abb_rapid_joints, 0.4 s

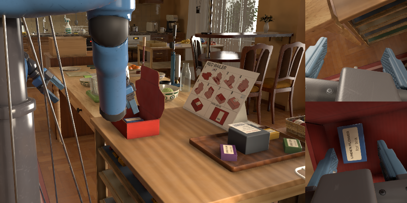R joints -27 28 87 -21 -104 63, 591 -53 871, 30 -22 -93, -68 -73 -6, 69. L joints 31 4 127 45 -111 -83, 458 262 940, 48 -47 -74, -87 -32 -36, 94. Torso joints 607. Base. Camera -741 -697 1310, 89 36 -27, 38 -93 1
T_ROB_R: MoveAbsJ [-26.8,28.3,86.9,-20.5,-104.5,63.4], vmax, fine, tool0;
T_ROB_R: g_MoveTo 69.2;
T_ROB_L: MoveAbsJ [31.0,4.3,127.1,44.7,-111.5,-82.9], vmax, fine, tool0;
T_ROB_L: g_MoveTo 94.0;
Set_torso [606.9];
Set_base [0.0,0.0,0.0];

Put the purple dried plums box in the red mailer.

T_ROB_R: MoveAbsJ [-23.2,11.7,115.9,-21.6,-108.9,48.3], vmax, fine, tool0;
T_ROB_R: g_MoveTo 77.2;
T_ROB_L: MoveAbsJ [31.0,4.3,127.0,44.7,-111.5,-83.0], vmax, fine, tool0;
Set_base [-0.2,-0.1,0.0];
